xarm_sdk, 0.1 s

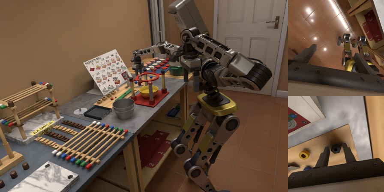R 262 -731 26, 0 0 -100, -81 -58 0, 38. L 239 299 326, 0 0 -100, -8 -100 0, 110. Base. Camera 630 1125 709, -19 -89 -43, -96 25 -10
right.set_servo_cartesian([261.6, -730.8, 26.3, -179.8, -0.2, -54.5])
right.set_gripper_position(297)
left.set_servo_cartesian([239.5, 299.2, 325.7, 180.0, 0.1, -4.4])
left.set_gripper_position(850)
base.move(0.0, 0.0, 0.0)

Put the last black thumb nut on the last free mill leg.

right.set_servo_cartesian([261.9, -730.9, 25.3, -179.8, -0.2, -54.5])
left.set_servo_cartesian([239.5, 299.3, 325.7, 179.9, 0.1, -4.4])
